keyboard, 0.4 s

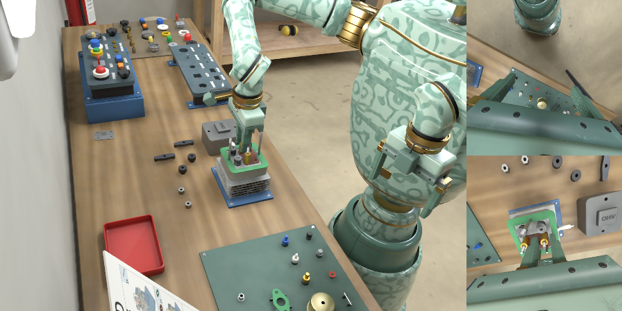R 63 620 776, 0 100 1, -34 -1 94, 22. L 359 542 554, -1 100 1, 59 1 -81, 110. Base. Camera 740, 4 65 76, 100 -6 0

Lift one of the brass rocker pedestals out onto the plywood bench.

R> r4 x22
